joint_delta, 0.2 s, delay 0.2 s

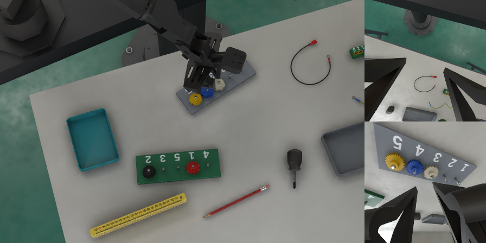R joints 44 27 92 1 39 -1, 442 -105 66, 27 26 -93, -69 72 0, 28. L joints 54 18 81 2 83 51, 313 112 174, -5 1 -100, 5 100 1, 66. Camera 951 -413 1416, -31 13 -94, 42 91 -1

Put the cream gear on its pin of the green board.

R517515486498499504499
